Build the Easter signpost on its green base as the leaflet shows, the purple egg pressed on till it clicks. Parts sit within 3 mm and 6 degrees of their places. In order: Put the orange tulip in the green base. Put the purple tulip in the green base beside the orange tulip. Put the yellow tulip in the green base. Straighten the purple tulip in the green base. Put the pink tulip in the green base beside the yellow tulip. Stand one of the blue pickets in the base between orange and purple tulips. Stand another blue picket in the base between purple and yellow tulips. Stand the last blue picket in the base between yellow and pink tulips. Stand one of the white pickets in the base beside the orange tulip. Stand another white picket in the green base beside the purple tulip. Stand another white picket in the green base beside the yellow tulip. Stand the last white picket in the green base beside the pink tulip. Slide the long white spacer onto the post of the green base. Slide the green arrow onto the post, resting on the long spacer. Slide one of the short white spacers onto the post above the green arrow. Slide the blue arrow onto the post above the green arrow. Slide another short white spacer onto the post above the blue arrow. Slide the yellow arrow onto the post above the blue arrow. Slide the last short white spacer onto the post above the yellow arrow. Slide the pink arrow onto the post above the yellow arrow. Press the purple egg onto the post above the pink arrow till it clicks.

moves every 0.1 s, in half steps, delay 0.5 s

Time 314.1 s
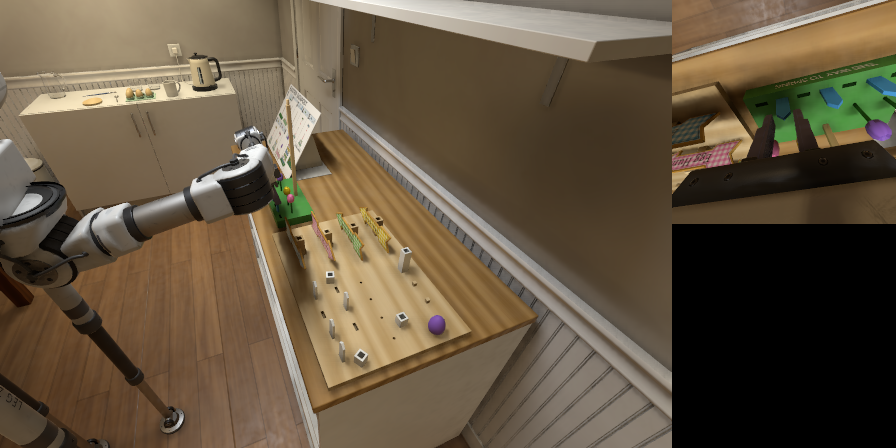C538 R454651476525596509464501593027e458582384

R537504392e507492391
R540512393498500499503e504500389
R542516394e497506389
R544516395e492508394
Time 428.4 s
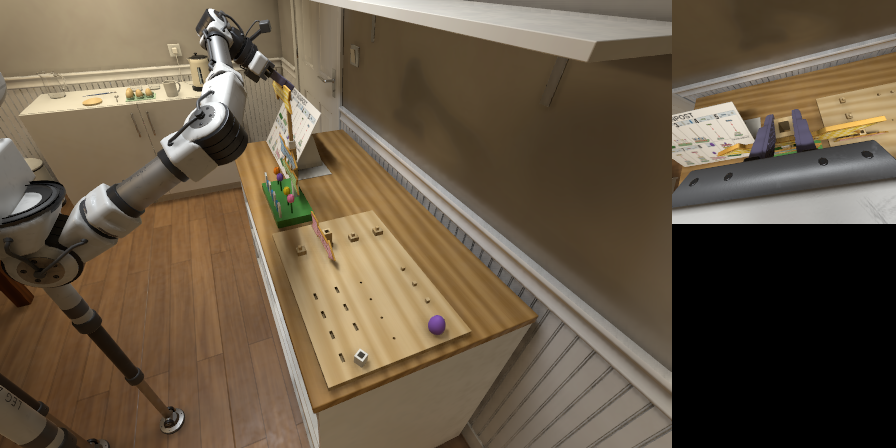C538 R470567496572564526535499406023e445561397

R502572501
R502586501
R501594498
R500586500
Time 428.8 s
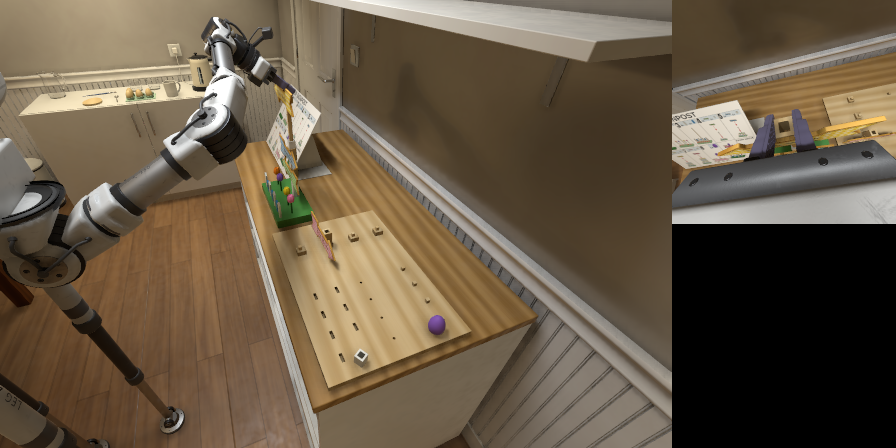C538 R470572501573563527535499406023e444564401

R500570500
R500550500
R501534498
R500516500
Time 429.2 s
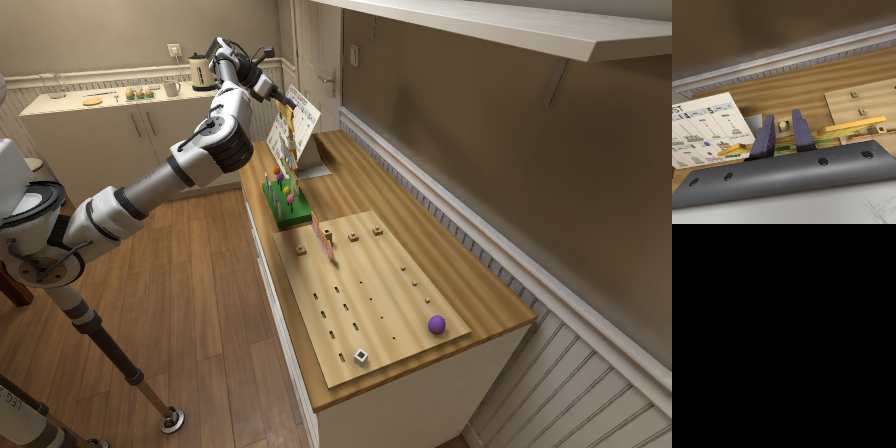C538 R470584501572563527536499407023e447569400

R500506500
hold
hold
hold
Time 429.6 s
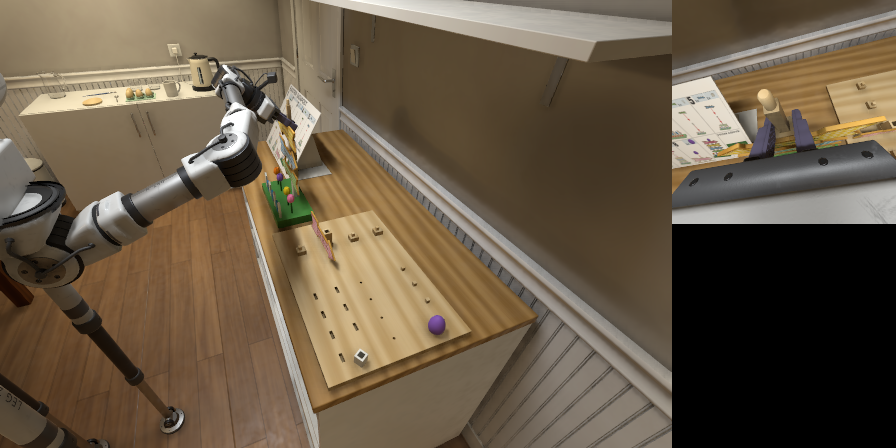C538 R470599501573563527536499407023e451576399

R500502500500500500512
hold
hold
hold
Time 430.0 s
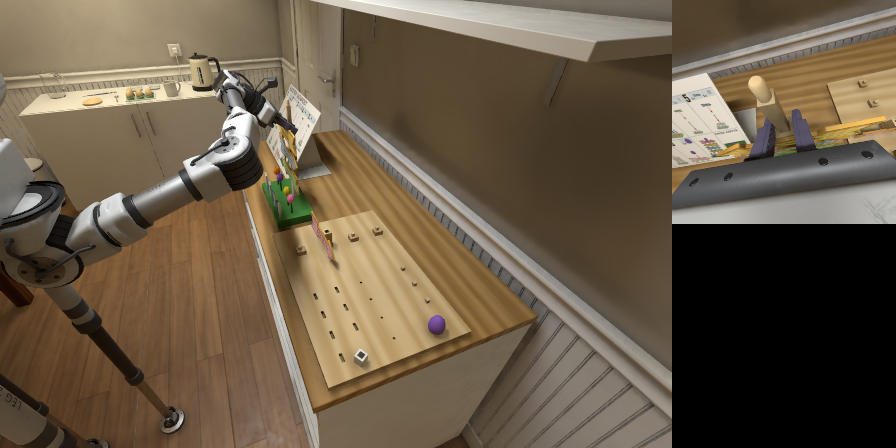C538 R470601501573563527536499407023e451577399

hold
hold
hold
R491484495
R478466490
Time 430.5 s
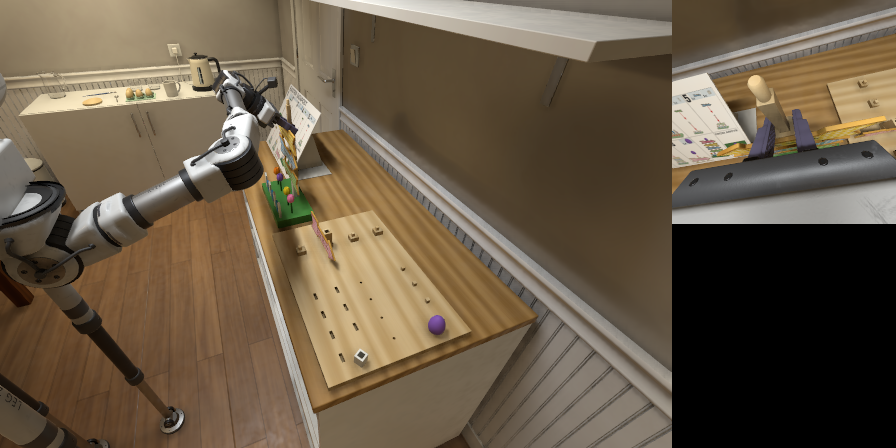C538 R470601501573563527536499407031e451577399

R463444483e490466499
R455434478500502500500e486456497
R451426462500504500500
R452426444500508500500
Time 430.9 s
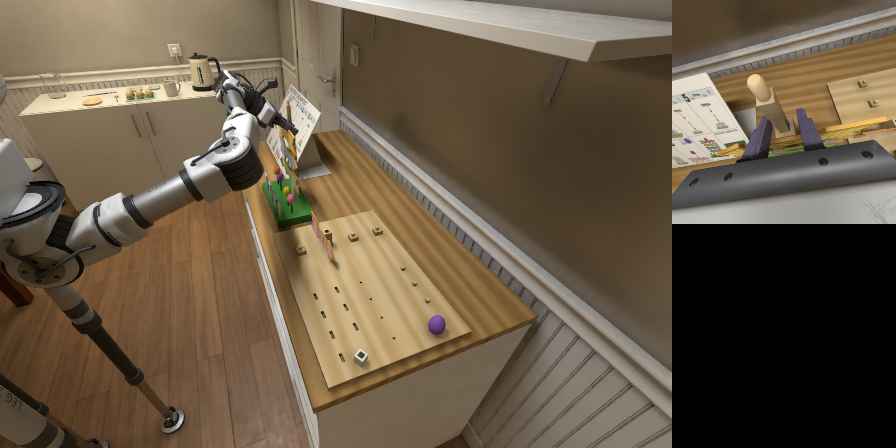C538 R470601501573563527536499407035e451577399

R477456418498514499500
R509496399498520499500
R533530389500524500500e531504426
R540540387500526500500e533512420
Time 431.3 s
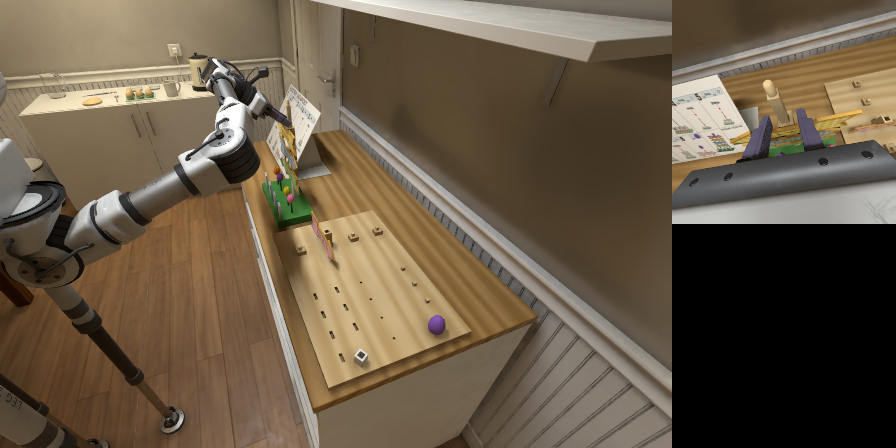C538 R464592498573563527535499406035e449572398

R538542386500526500500e526504418
R538542388499526502500e517492413
R538544388499526502500e513492412
R538542388497524501500e509494412
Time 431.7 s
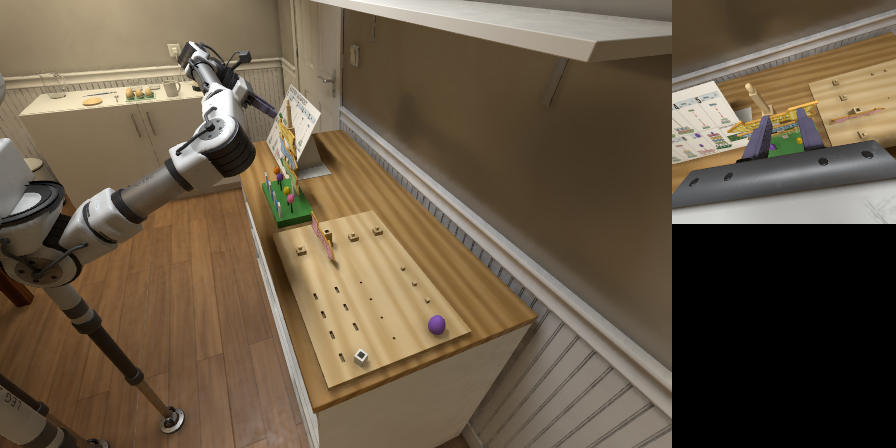C538 R458583484575563521528499404035e450566391

R536544388498524499500e501486410
R536542388500526500500e498490411
R533540389500526500500e499504415
R535542391499524502500e501518416
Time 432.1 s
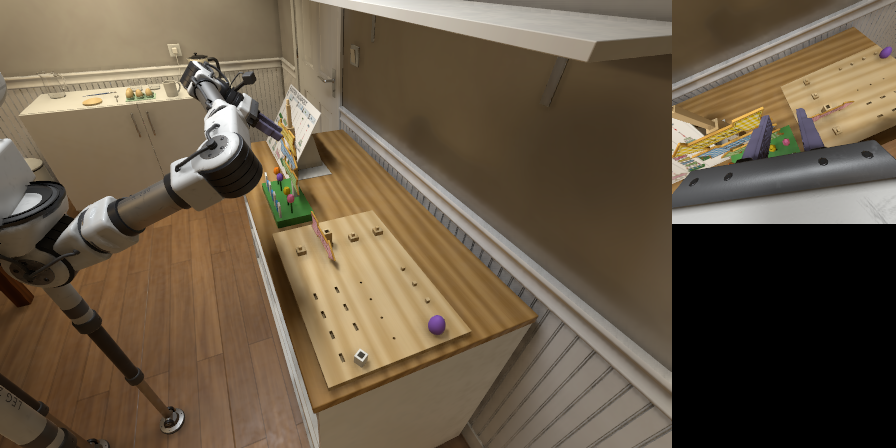C538 R465591462577563508511500401035e456567374

R535544391499524502500e497520417
R535542391500524500500e483494414
R533540389500524500500e472486414
R533540391500524500500e471492416
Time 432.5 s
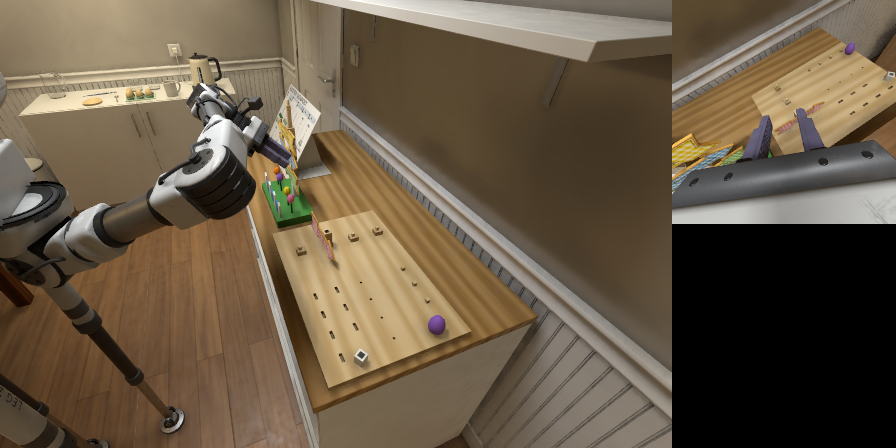C538 R472599439578563495494500400035e456565356

R533542391499524502500e476514420
R535542391500524500500
R535542391500524500500
R534546393500524500500
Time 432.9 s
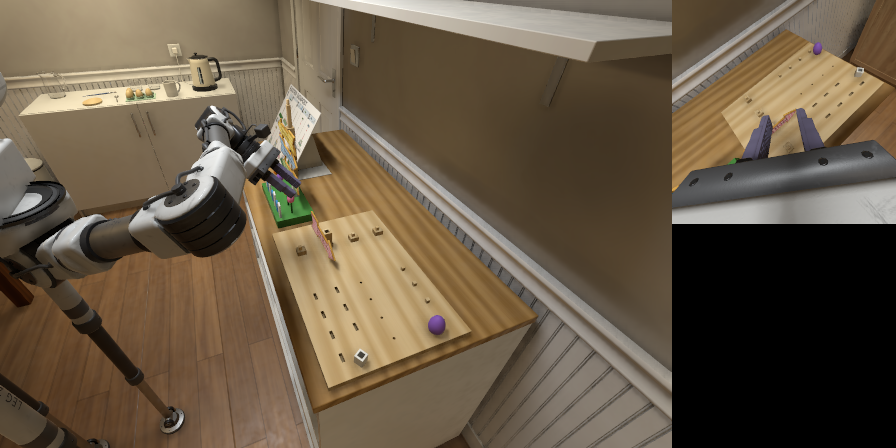C538 R479608417576563483478500402035e455567339

R536550398500522500500
R540554402500520500500e469522441
R542558407500518500500
R545562410500516500500
